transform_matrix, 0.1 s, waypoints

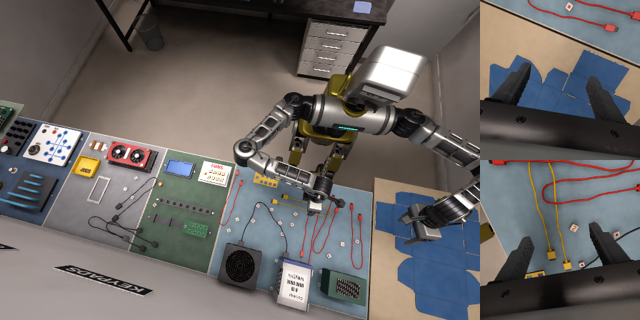R 404 -77 989, 10 9 -99, 99 -2 10, 76. L 450 254 1054, 26 -1 -97, -96 -7 -26, 76. Base. Camera 597 -295 1935, -33 -11 -94, -20 98 -5
right matrix: 0.013 0.995 0.101 0.404 0.996 -0.022 0.089 -0.077 0.090 0.099 -0.991 0.989; gripper: 0.076
left matrix: 0.065 -0.963 0.262 0.450 -0.998 -0.069 -0.005 0.254 0.023 -0.261 -0.965 1.054; gripper: 0.076
base: 0.000 0.000 0.000

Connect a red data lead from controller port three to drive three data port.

right matrix: -0.141 0.988 0.067 0.399 0.986 0.134 0.101 -0.065 0.091 0.080 -0.993 0.983
left matrix: -0.074 -0.968 0.241 0.450 -0.997 0.076 -0.003 0.259 -0.015 -0.241 -0.970 1.054
base: 0.000 0.000 0.001
